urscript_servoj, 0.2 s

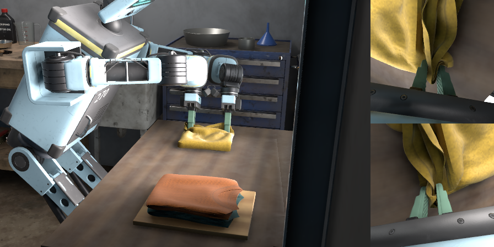R joints 125 -14 -103 82 94 -99 91, 402 78 19, 4 -38 -93, 7 -92 38, 16. L joints 105 36 -77 99 86 -75 -114, 534 91 19, 3 -37 -93, -9 92 -38, 18. Torso joints 339. Base. Camera 774 -1454 575, -24 92 -32, 97 25 1
servoj([2.1736, -0.2402, -1.8000, 1.4385, 1.6467, -1.7284, 1.5823]) # right
rq_move(217) # right
servoj([1.8254, 0.6237, -1.3422, 1.7233, 1.4970, -1.3043, -1.9959]) # left
rq_move(214) # left
set_torso([0.339])
set_base([0.000, 0.000, 0.0000])

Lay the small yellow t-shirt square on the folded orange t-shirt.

servoj([2.1740, -0.2327, -1.8003, 1.4461, 1.6452, -1.7274, 1.5822]) # right
rq_move(235) # right
servoj([1.8251, 0.6169, -1.3428, 1.7166, 1.4950, -1.3042, -1.9960]) # left
rq_move(235) # left
